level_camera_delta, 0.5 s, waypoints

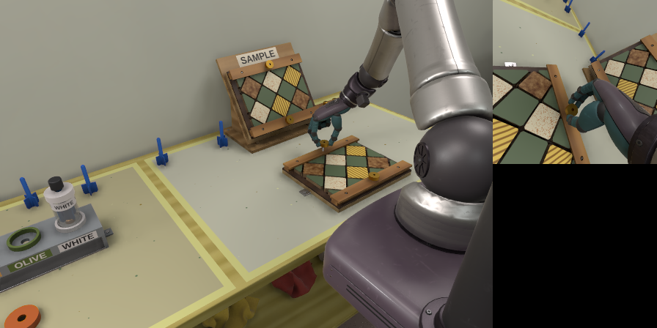R 211 544 972, -1 100 0, -98 -1 20, 19, tips 14 28 124, 24 63 126, 6 63 125, -10 43 56, -22 42 51. Base. Camera 610, -2 53 84, 100 4 0

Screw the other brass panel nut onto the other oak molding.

R498506500500500500485t503516496i498488496m500494498r500500500l500500500 B500500500
